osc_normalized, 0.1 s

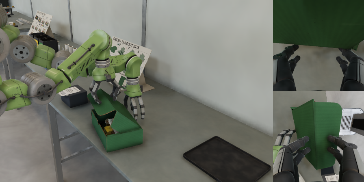R 483 -18 998, 5 0 -100, -100 1 -5, 50, tips 18 -33 147, 18 33 147, -18 34 147, -18 -33 146. L 638 31 864, -1 -15 -99, 1 99 -15, 110, tips 18 63 147, 18 -63 146, -18 -63 147, -18 63 147. Base. Camera 182 -1025 1522, 37 83 -42, 92 -40 1

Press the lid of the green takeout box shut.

[0.000, 0.002, 0.000, 0.000, 0.000, 0.000, 0.19, 0.000, 0.000, 0.000, 0.000, 0.000, 0.000, 0.000, 0.000, 0.000, 0.000, 0.000, 0.000, 0.000, 0.002, 0.000, -0.003, 0.001, -0.002, -0.74, 0.000, 0.000, 0.000, 0.000, 0.000, 0.000, 0.000, 0.000, 0.000, 0.000, 0.000, 0.000, 0.000, 0.000, 0.000]
